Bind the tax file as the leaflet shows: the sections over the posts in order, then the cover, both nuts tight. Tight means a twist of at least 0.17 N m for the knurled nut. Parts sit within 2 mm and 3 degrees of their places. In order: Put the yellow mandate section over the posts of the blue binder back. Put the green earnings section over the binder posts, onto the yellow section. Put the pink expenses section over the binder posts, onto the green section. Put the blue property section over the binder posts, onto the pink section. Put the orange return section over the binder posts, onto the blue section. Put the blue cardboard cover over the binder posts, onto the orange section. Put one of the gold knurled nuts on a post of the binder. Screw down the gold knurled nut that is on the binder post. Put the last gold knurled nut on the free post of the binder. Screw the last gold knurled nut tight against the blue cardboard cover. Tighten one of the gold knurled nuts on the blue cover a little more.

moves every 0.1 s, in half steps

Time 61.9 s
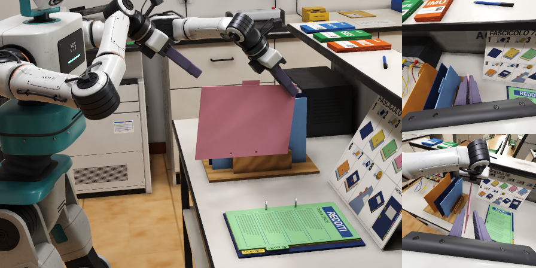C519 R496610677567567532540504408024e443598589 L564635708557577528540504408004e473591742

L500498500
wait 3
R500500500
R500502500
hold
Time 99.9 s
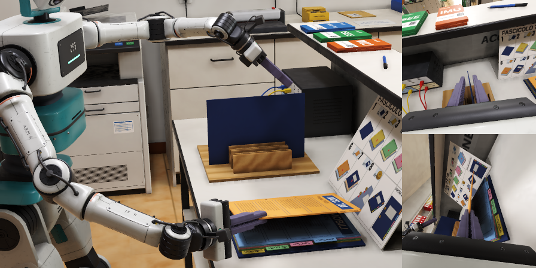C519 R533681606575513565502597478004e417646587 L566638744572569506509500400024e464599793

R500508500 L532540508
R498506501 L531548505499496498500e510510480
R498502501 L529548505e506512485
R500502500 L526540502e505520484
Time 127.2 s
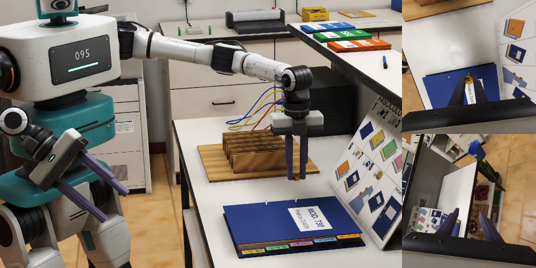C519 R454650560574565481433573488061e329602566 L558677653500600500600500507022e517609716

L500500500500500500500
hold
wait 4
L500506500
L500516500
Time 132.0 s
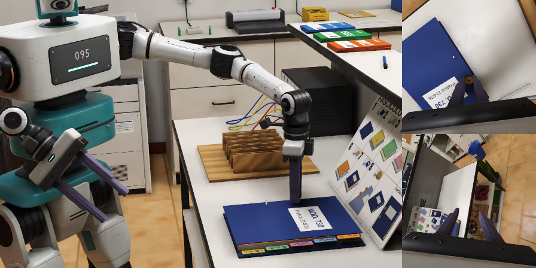C519 R453650560574565481433573488061e329602566 L558693653500600500538500593022e516611714

L500502500500584500500
L500502500500566500500
L500502500500538500500
hold
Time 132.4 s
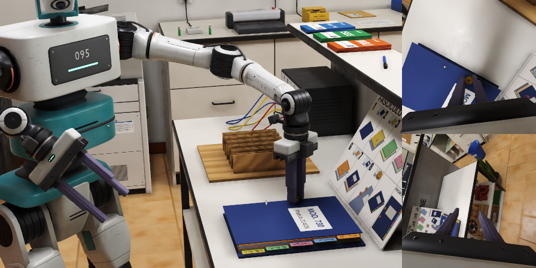C519 R454650560574565481433573488061e329602566 L558693653500600500571500570022e517611714

hold
L499502498500498500514
L499502498500492500512
L499502498500468500500
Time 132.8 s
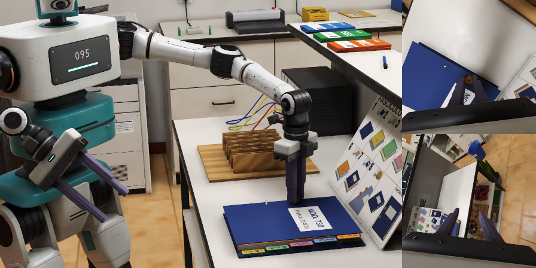C519 R454650560574565481433573488061e329602566 L558693653500600500567500574022e517611714

L500502500500442500500
L502500499500418500500
L502498499500400500500
L500500500500394500500
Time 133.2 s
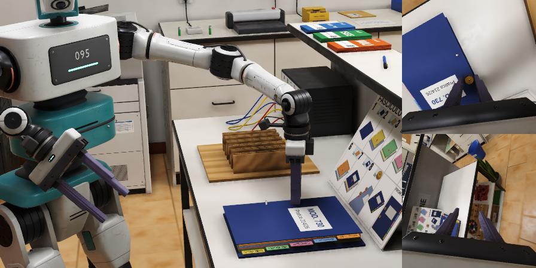C519 R454650560574565481433573488061e329602566 L558693652500600500508500600034e516612713

L500502500500392500500
L500500500500392500500
L500500500500392500500
L500500500500392500500
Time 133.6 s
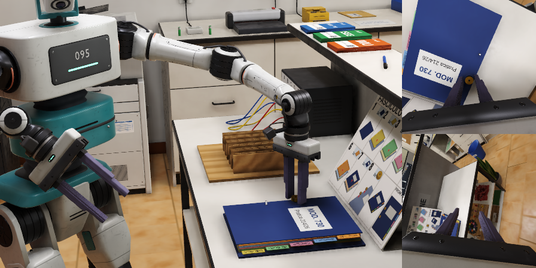C519 R454650560574565481433573488061e329602566 L558693652500600500432500573034e516612713

L500500500500392500500
L500500500500392500500
L500500500500392500500
L500500500500392500500
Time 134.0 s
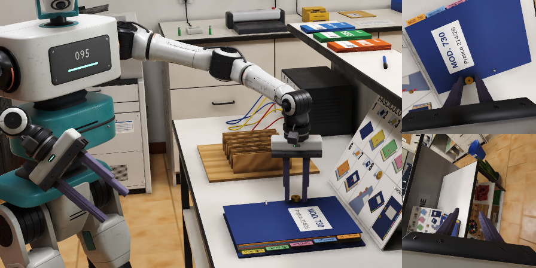C519 R454650560574565481433573488061e329602566 L558693652500600500400500499034e516613713

L500500500500392500500
L500500500500392500500
L500500500500392500500
L500500500500392500500
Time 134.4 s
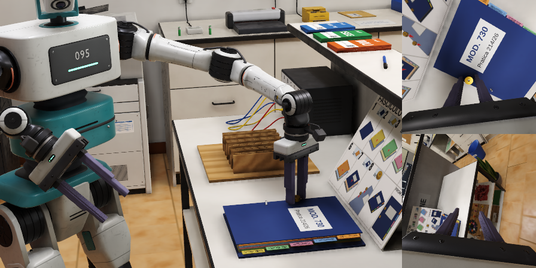C519 R454650560574565481433573488061e329602566 L558693652499600500433500425034e516614713

L500500500500392500500
L500500500500392500500
L500500500502392499500
L500500500502392499500
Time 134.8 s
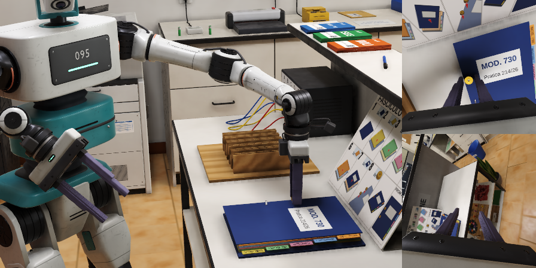C519 R454650560574565481433573488061e329602566 L558693652500600500510500401034e516614713

L500500500500392500500
L501500502500392500500
L501500502500392500500
L500500500500392500500
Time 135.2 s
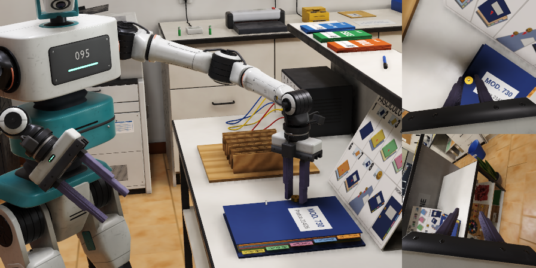C519 R454650560574565481433573488061e329602566 L558693653500600500580500441034e516615714

L500500500500396500500
L499500498500410500500
L500500500500430500466
L500500500500464500500
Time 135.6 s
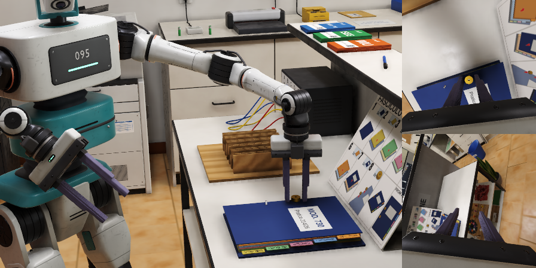C519 R454650560574565481433573488061e329602566 L558693653500600499600500497034e515616714

L500500500500496500500
L500500500500528500500
L500500500502556499500
L500500500502582499500
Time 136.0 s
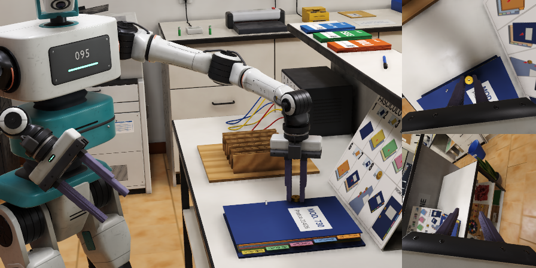C519 R454650560574565481433573488061e329602566 L558693653500600500595500469022e515616714

L500500500500600500500
L500500500500608500500
L502500499500608500500
L502500499500608500500
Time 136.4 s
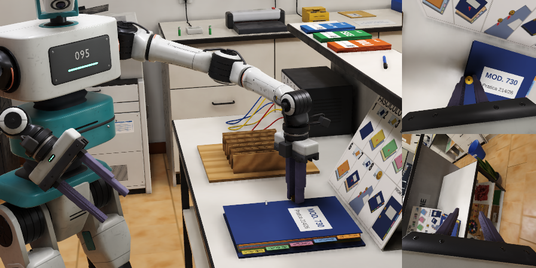C519 R453650560574565481433573488061e329602566 L558693653500600500542500409022e516615714

L502500499500608500500
L502500499500608500500
L502500499500608500500
L502500499500608500500
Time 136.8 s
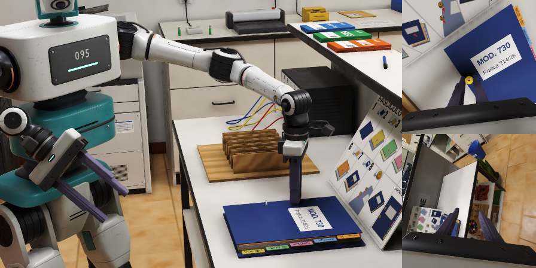C519 R453650560574565481433573488061e329602566 L558693653500600500462500408022e516614714

L501500497500608500500
L501500497500608500500
L501500497500608500500
L501500497498608501500
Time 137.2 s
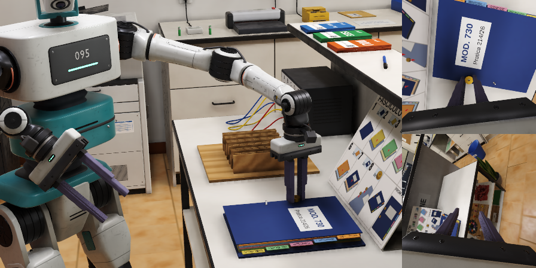C519 R454650560574565481433573488061e329602566 L558693653500600500406500466022e516613713

L501500497498608501500
L501500497500610500500
L501500497500610500500
L499500498500608500500
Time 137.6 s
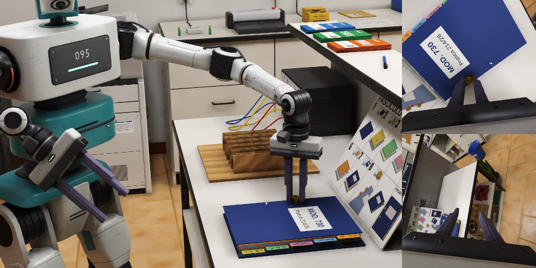C519 R454650560574565481433573488061e329602566 L558693653500600500412500547022e516613714

L499500498500608500500
L499500498500608500500
L499500498500608500500
L499500498500608500500
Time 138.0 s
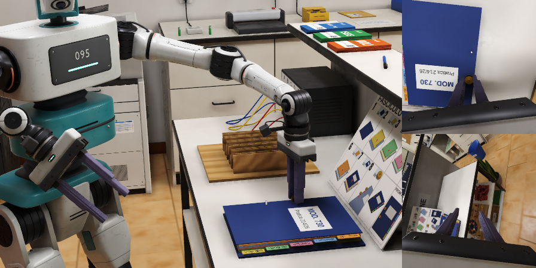C519 R454650560574565481433573488061e329602566 L558693653500600500475500597022e516612714

L499500498500608500500
L499500498500608500500
L499500498500606500500
L499500498500590500500
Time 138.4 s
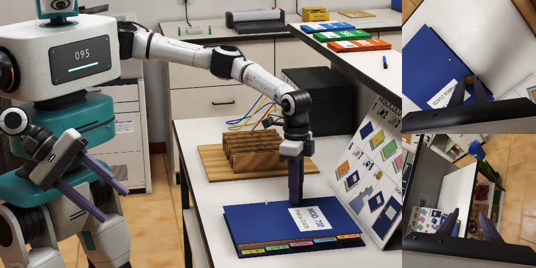C519 R454650560574565481433573488061e329602566 L558693653500600500552500585022e516612714

L500500500500568500500
L500500500500538500500
L500500500500514500500
hold
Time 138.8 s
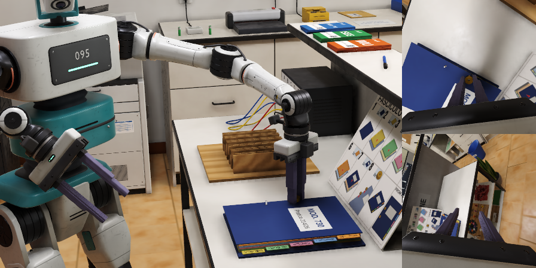C519 R454650560574565481433573488061e329602566 L558693653500600500572500570022e516611714

hold
L500500500500496500515
L500500500500490500512
L500500500500470500500
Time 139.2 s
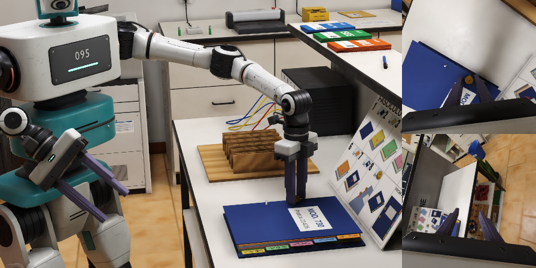C519 R454650560574565481433573488061e329602566 L558693652500600500567500574037e516611713

L500500500500444500500
L500500500500418500500
L500500500500402500500
L500500500500394500500
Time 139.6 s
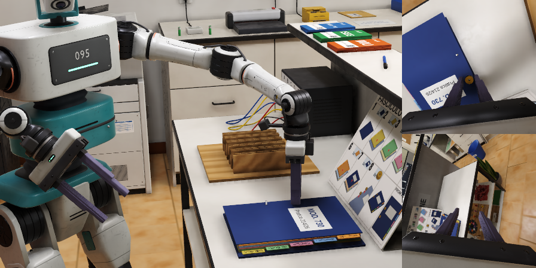C519 R454650560574565481433573488061e329602566 L558693652500600500508500600034e516612713

L500500500500392500500
L500502500500392500500
L500502500500392500500
L500500500500392500500
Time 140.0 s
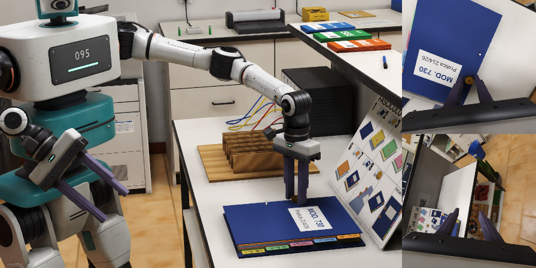C519 R454650560574565481433573488061e329602566 L558693652500600500432500573034e516612713

L500498500500392500500
L500500500500392500500
L500500500500392500500
L500500500500392500500
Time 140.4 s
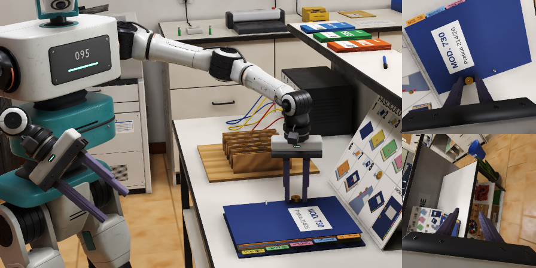C519 R454650560574565481433573488061e329602566 L558693652500600500400500499034e516613713

L501500502500392500500
L501500502499392498500
L500500500499392498500
L499500498500392500500
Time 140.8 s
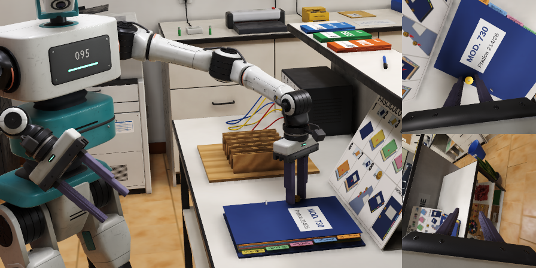C519 R454650560574565481433573488061e329602566 L558693653500600500433500425034e516614714

L500500500500392500500
L500500500500392500500
L500500500500392500500
L500500500500392500500
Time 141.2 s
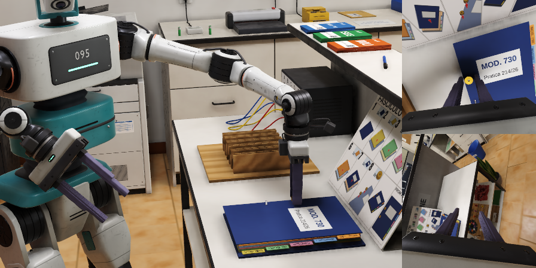C519 R454650560574565481433573488061e329602566 L558693652500600500510500401034e516615713

L500500500500392500500
L500500500500392500500
L500500500500392500500
L500500500500392500500
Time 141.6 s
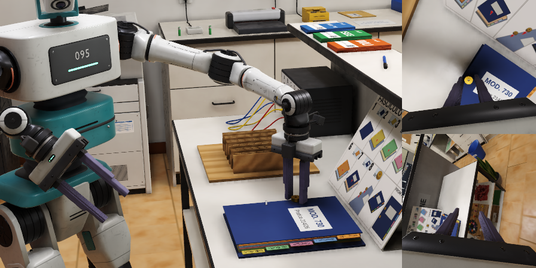C519 R454650560574565481433573488061e329602566 L559693652500600500580500440034e516615714

L500500500500394500500
L500500500500410500500
L500500500501432502466
L500500500501464502500
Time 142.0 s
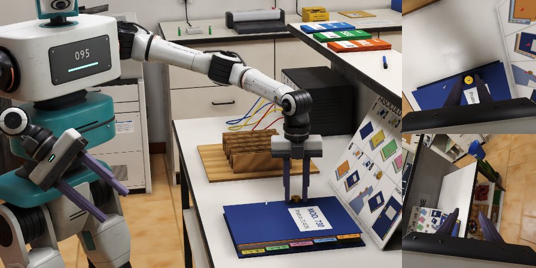C519 R454650560574565481433573488061e329602566 L559693652500600500600500497034e515616713

L500500500500496500500
L500500500500528500500
L500500500500556500500
L500500500499582498500
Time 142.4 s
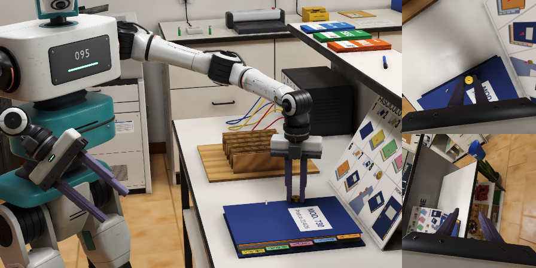C519 R454650560574565481433573488061e329602566 L558693652500600500595500469022e515616713

L500500500499600498500
L502500499500608500500
L502500499500608500500
L502500499500608500500
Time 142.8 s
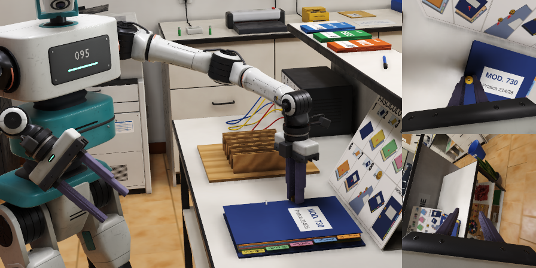C519 R453650560574565481433573488061e329602566 L558693653500600500542500409022e516615713

L502500499500608500500
L502500499500608500500
L502500499500608500500
L502500499498608501500
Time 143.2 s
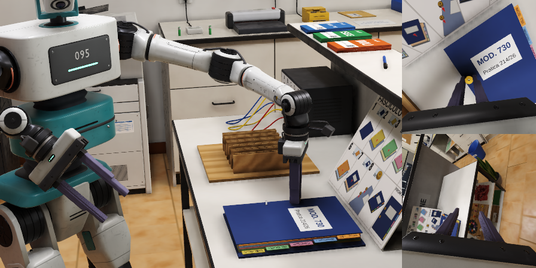C519 R453650560574565481433573488061e329602566 L558693653500600500462500408022e516614713

L502500499498608501500
L501500497498608501500
L501500497498608501500
L501500497498608501500
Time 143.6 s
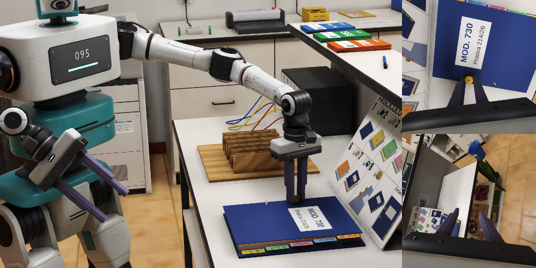C519 R453650560574565481433573488061e329602566 L558693653500600500406500466022e516614713

L501500497498608501500
L501500497498610501500
L501500497498610501500
L499500498498608501500
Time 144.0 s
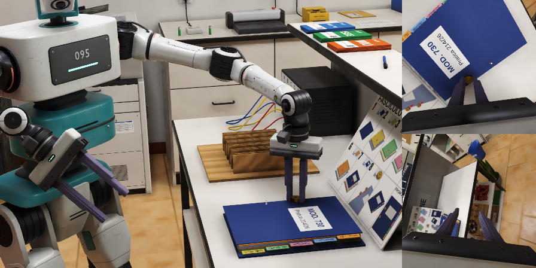C519 R454650560574565481433573488061e329602566 L558693653500600500412500547022e516613714

L499500498500608500500
L499500498500608500500
L499500498500608500500
L499500498500608500500
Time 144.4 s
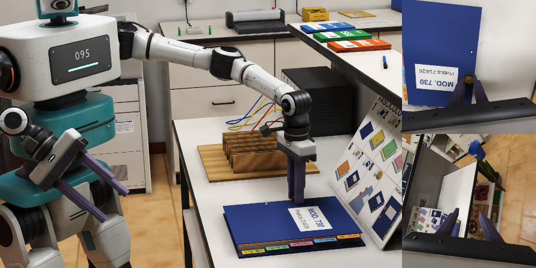C519 R454650560574565481433573488061e329602566 L559693653500600500475500597022e516612714

L499500498500608500500
L499500498500608500500
L497500499500606500500
L497500499500590500500
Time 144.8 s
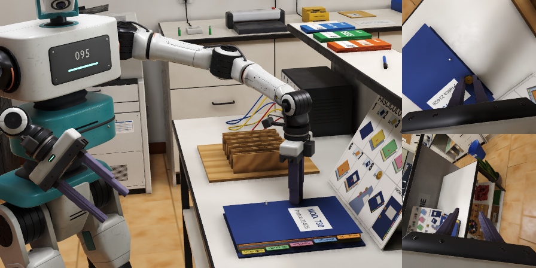C519 R454650560574565481433573488061e329602566 L559693653500600500552500585022e516612714

L498500501500570500500
L498500501500540500500
hold
hold
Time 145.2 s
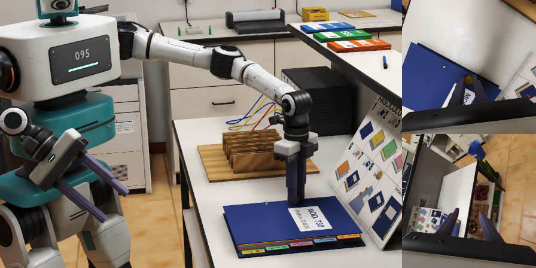C519 R454650560574565481433573488061e329602566 L559693652500600500572500570022e516612714

L500500500500498500515
L500500500500492500512
L500500500500468500500
L498500501500442500500
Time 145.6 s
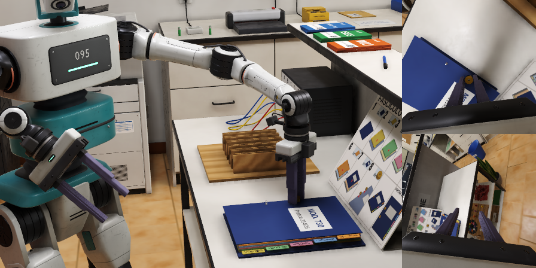C519 R454650560574565481433573488061e329602566 L558693652500600500559500581036e516612713

L498500501500418500500
L501500502500400500500
L502500499500394500500
L502500499500392500500
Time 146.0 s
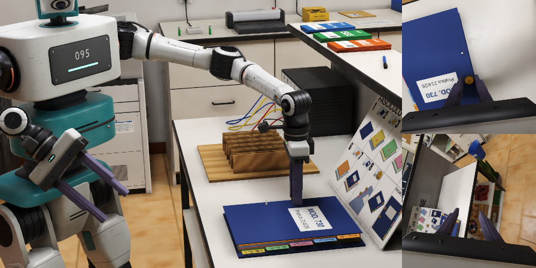C519 R454650560574565481433573488061e329602566 L558693652500600500487500599034e516612713

L500500500500392500500
L500500500500392500500
L500500500500392500500
L500500500500392500500
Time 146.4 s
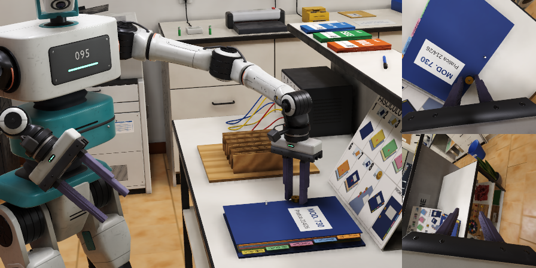C519 R454650560574565481433573488061e329602566 L558693652500600500418500557034e516613713

L500500500500392500500
L500500500500392500500
L500500500500392500500
L500500500500392500500
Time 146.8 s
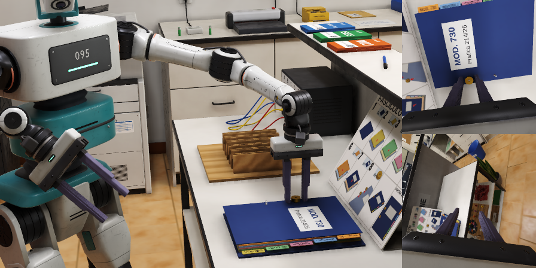C519 R454650560574565481433573488061e329602566 L558693652500600500402500478034e516613713

L500500500500392500500
L500500500499392498500
L500500500499392498500
L501500502500392500500
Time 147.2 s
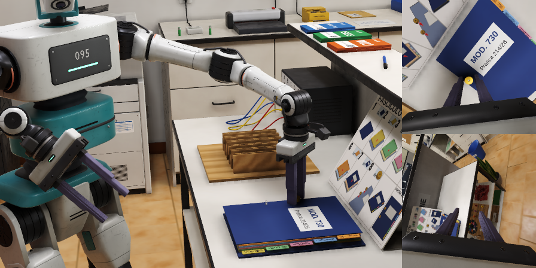C519 R454650560574565481433573488061e329602566 L558693652500600500450500413034e516614713

L500500500500392500500
L499500498500392500500
L500500500500392500500
L501500502500392500500
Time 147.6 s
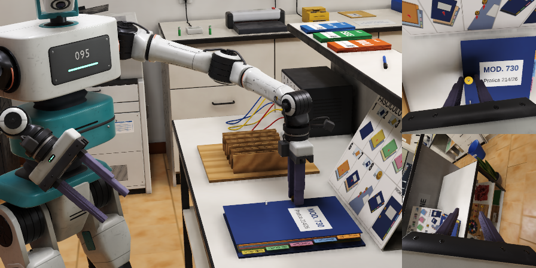C519 R454650560574565481433573488061e329602566 L559693652500600500531500405034e516615713

L500500500500392500500
L500500500500392500500
L498500501500392500500e503498497
L500500500500394500500
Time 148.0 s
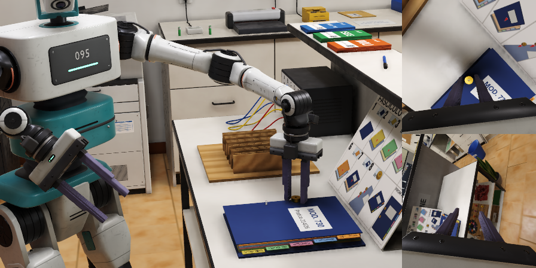C519 R454650560574565481433573488061e329602566 L558693652500600500591500458034e516615714

L500500500500410500500
L498502501501432502466
L500500500501464502500
L500500500500496500500
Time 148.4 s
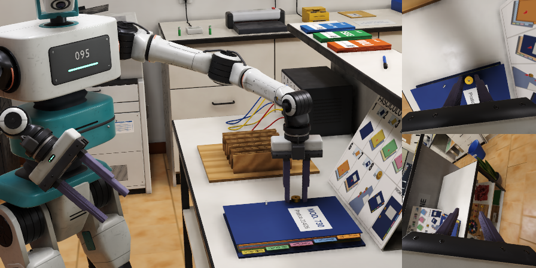C519 R454650560574565481433573488061e329602566 L558693653500600500600500498034e515616713

L500498500500528500500
L500500500500556500500
L499500498500580500500
L500500500500598500500
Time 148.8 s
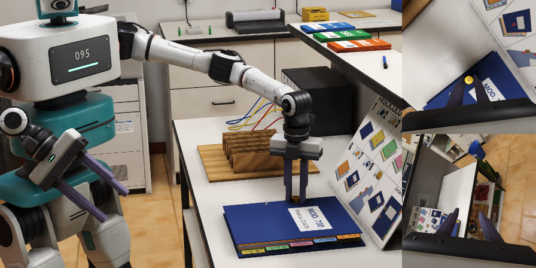C519 R454650560574565481433573488061e329602566 L558693652500600500587500451024e515615713

L500500500500604500500
L502500499500606500500
L502500499498606501500
L502500499498606501500
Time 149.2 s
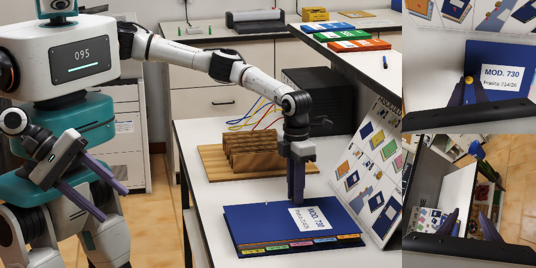C519 R453650560574565481433573488061e329602566 L558693653499600500525500403024e516614713

L502500499500606500500
L502500499499606498500
L502500499499606498500
L502500499500606500500
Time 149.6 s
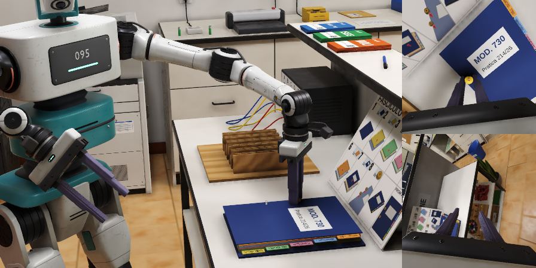C519 R454650560574565481433573488061e329602566 L558693653500600500447500415024e516614713

L501500497498606501500
L501500497498606501500
L501500497498608501500
L501500497498608501500
